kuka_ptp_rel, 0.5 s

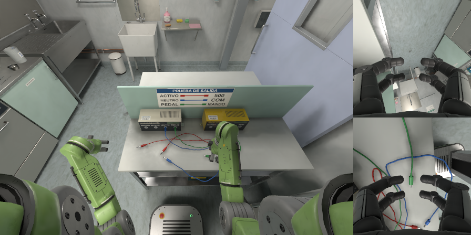R joints 4 -20 39 90 128 139 -45, 416 -213 63, 1 2 -100, -98 19 -1, 30, tips 18 -23 131, 18 23 131, -18 22 131, -18 -23 131. L joints 34 -21 28 115 147 106 23, 429 428 159, 48 31 -82, -8 95 31, 30, tips 19 23 131, 18 -23 131, -18 -23 131, -18 23 131. Torso joints 847. Base. Head 0 52. Camera 107 0 807, 61 0 -79, 0 -100 0

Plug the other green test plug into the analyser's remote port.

R: PTP_REL {A1 0.27, A2 -0.06, A3 0.46, A4 -0.97, A5 -0.88, A6 0.44, A7 -2.22}
R: GRIP(30.6)
